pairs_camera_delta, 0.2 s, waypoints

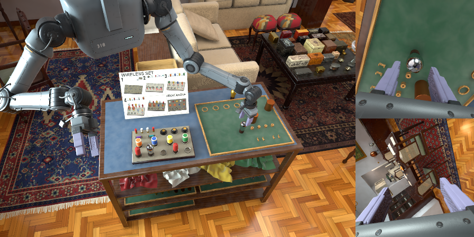R -317 119 873, 23 95 -21, 14 18 97, 94. L 395 9 1445, 0 66 75, -42 -68 60, 55. Base. Camera 2030, 0 -66 -75

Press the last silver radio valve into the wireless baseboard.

R: position x=+0 y=+0 z=+0 | L: position x=-1 y=+6 z=+6 rotation rx=+0.0 ry=+0.1 rz=+0.0
